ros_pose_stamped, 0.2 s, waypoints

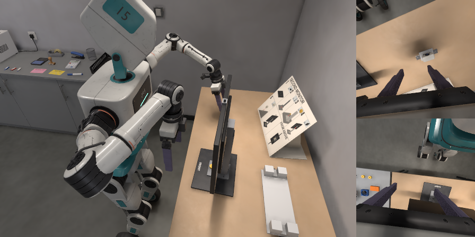R 330 -220 341, 0 0 -100, 0 100 0, 128. L 483 394 126, 31 -3 -95, 18 98 2, 82. Base. Camera 481 -749 965, -18 74 -65, 98 22 -2
right_pose: {position: {x: 0.3299, y: -0.2197, z: 0.3412}, orientation: {x: 0.000, y: 1.000, z: 0.001, w: 0.000}}
right_gripper: {position: 0.1280}
left_pose: {position: {x: 0.4834, y: 0.3937, z: 0.1257}, orientation: {x: 0.090, y: 0.984, z: -0.003, w: 0.156}}
left_gripper: {position: 0.0819}
base: {forward: 0.0000, left: 0.0000, turn_left: 0.000}

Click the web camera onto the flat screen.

right_pose: {position: {x: 0.3300, y: -0.2193, z: 0.3410}, orientation: {x: 0.000, y: 1.000, z: 0.000, w: 0.000}}
left_pose: {position: {x: 0.4950, y: 0.4339, z: 0.0944}, orientation: {x: 0.026, y: 0.985, z: 0.003, w: 0.169}}
